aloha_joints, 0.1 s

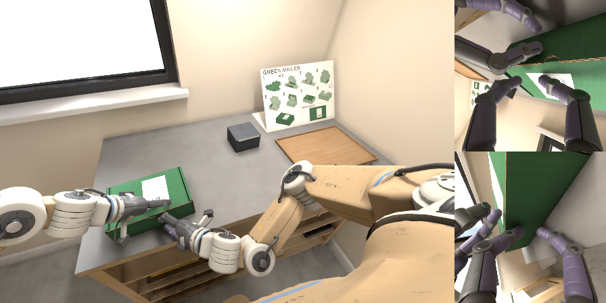R joints 47 18 -119 101 61 -51 -136, 410 -23 43, 81 41 -42, -39 -16 -91, 18, tips 0 -17 145, 0 18 146. L joints 69 17 -83 89 -46 -19 24, 448 -34 95, 28 -60 -75, 58 73 -37, 24, tips 0 21 146, 0 -20 147. Torso joints 575. Base. Head -32 43. Camera 86 -43 590, 62 -38 -68, -52 -85 0
[1.207, 0.295, -1.444, 1.553, -0.808, -0.329, 0.413, 0.19, 0.000, 0.021, 0.146, 0.000, -0.020, 0.147, 0.823, 0.316, -2.085, 1.770, 1.065, -0.894, -2.377, 0.14, 0.000, -0.017, 0.145, 0.000, 0.018, 0.146, 0.575, 0.000, 0.000, 0.000, -0.550, 0.752]

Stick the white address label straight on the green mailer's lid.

[1.203, 0.293, -1.447, 1.549, -0.810, -0.328, 0.414, 0.23, 0.000, 0.025, 0.147, 0.000, -0.021, 0.147, 0.828, 0.320, -2.077, 1.768, 1.047, -0.900, -2.358, 0.20, 0.000, -0.024, 0.148, 0.000, 0.017, 0.147, 0.575, 0.000, 0.000, 0.000, -0.549, 0.752]
